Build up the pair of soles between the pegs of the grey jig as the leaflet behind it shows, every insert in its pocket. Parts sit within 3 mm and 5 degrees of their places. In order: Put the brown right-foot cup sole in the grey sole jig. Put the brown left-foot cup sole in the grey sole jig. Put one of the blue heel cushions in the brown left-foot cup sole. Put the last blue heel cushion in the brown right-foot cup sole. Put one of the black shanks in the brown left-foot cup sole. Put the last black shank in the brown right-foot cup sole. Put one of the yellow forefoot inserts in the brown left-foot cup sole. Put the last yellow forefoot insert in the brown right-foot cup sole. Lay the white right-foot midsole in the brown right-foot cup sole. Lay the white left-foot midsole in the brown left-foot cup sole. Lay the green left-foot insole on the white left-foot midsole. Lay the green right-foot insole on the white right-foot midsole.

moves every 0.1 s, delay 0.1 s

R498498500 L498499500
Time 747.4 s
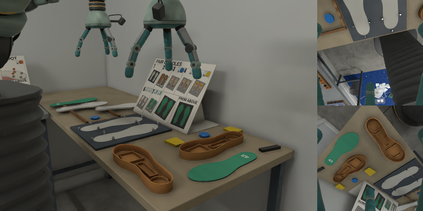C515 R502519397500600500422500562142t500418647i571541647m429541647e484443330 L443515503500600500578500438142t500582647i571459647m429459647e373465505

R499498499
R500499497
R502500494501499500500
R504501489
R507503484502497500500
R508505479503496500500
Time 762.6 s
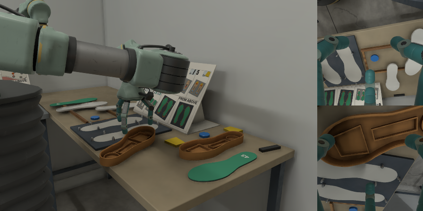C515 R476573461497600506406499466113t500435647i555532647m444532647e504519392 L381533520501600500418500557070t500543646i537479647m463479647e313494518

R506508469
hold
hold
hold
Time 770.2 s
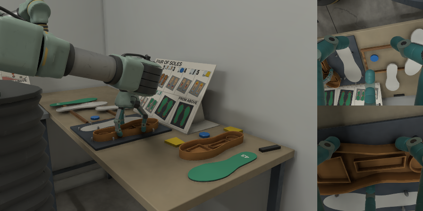C515 R469586487499600500400499503105t500439647i551528647m447531647e487526419 L381533520501600500418500557070t500543646i537479647m463479647e313494518

Rt500499500i502503500
Ri499500500m500501500
Rm501500500
Ri499499500
R500497498
R500493498
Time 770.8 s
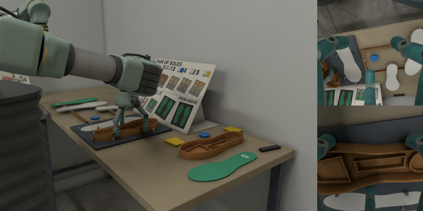C515 R469586487499600500400499503112t500436647i556532646m445532647e487526419 L381533520501600500418500557070t500543646i537479647m463479647e313494518

R500483498
R501470498
R501466499
R500474499
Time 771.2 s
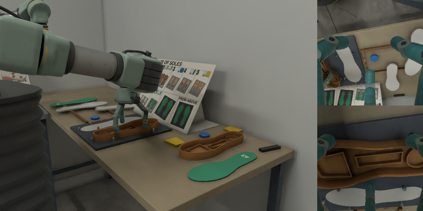C515 R469578487500600500400500503112t500436647i556532647m445532647e488521419 L381533520501600500418500557070t500543646i537479647m463479647e313494518

hold
hold
hold
hold
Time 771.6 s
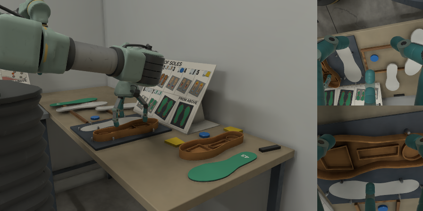C515 R469576487499600500400499503112t500436647i556532647m445532647e488519419 L381533520500600500418500557070t500543646i537479647m463479647e313494518

B500500501
B503498508
B508495521
B515492538
R502500499 B520490552
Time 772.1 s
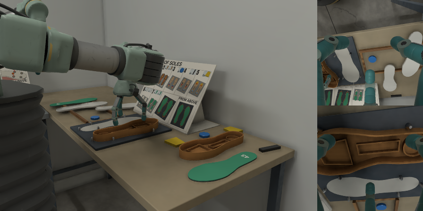C515 R466576493500600500400500498112t500436647i556532647m445532647e489519427 L377533521501600500415500553070t500543646i537479647m463478647e310494516

B525488564
B528486572
B530485577
B530486577
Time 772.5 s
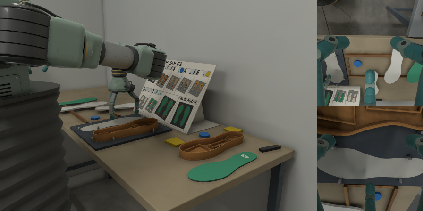C515 R455576516499600500402499479112t500436647i556532647m445532647e490519454 L362533526500600500406500535070t500543646i537479647m463478647e297494507

R500498498 B529487573
B526488566
B521489555
B516491542
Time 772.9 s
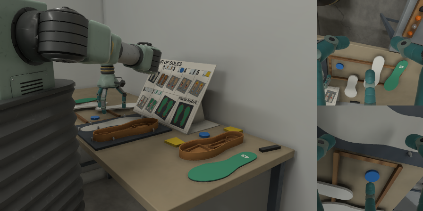C515 R440576535500600499408499461112t500436647i556532647m445532647e486519481 L346533527500600500401500517070t500543646i537479647m463479647e286494496

B510494526
hold
hold
hold
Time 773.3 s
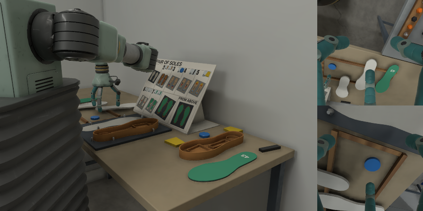C515 R436576538500600500410499457112t500436647i556532647m445532647e485519487 L343533527500600500401500513070t500543646i537479647m463478647e284494493

hold
hold
hold
hold
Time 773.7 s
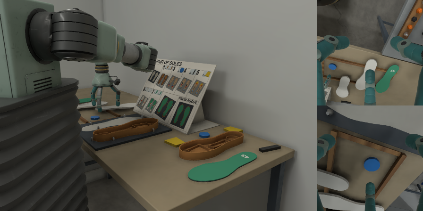C515 R436576538500600500410499457112t500436647i556532647m445532647e485519487 L343533527500600500401500513070t500543646i537479647m463478647e284494493

hold
hold
R510488492t500499500i501500500m499500500
R521480485
